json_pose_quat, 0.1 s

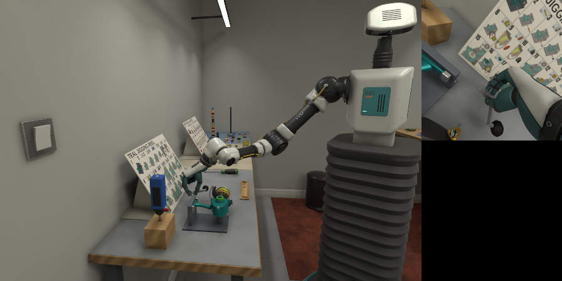R 492 -590 860, 2 -3 -100, 64 -76 3, 10, tips 14 33 125, 24 59 126, 6 57 126, -10 43 56, -22 42 51. Base. Camera 1200 100 1300, -76 -62 -21, -63 78 -2
{"arm": {"position": [0.492, -0.590, 0.860], "rotation": [0.016, 0.939, 0.343, 0.004], "gripper": 0.010, "thumb": [0.014, 0.033, 0.125], "index": [0.024, 0.059, 0.126], "middle": [0.006, 0.057, 0.126], "ring": [-0.010, 0.043, 0.056], "little": [-0.022, 0.042, 0.051]}, "base": [0.000, 0.000, 0.000]}

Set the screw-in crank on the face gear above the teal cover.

{"arm": {"position": [0.493, -0.590, 0.862], "rotation": [0.030, 0.937, 0.349, -0.003], "gripper": 0.000, "thumb": [0.017, 0.058, 0.116], "index": [0.022, 0.047, 0.121], "middle": [0.005, 0.046, 0.120], "little": [-0.021, 0.041, 0.051]}}
